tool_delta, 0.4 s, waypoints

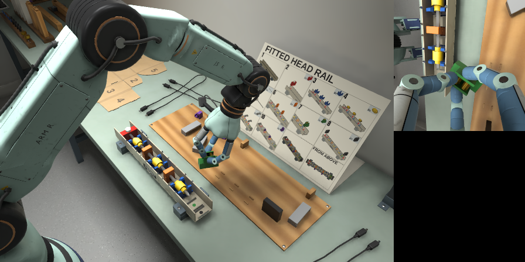R 16 630 594, -37 92 -10, 91 39 17, 14, tips 0 -11 142, 16 4 145, -16 4 145. Base. Camera 752, -1 67 74, 100 2 0

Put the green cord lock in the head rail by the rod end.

R422452531512477451486t500502499i484497493m515496493 B500500500
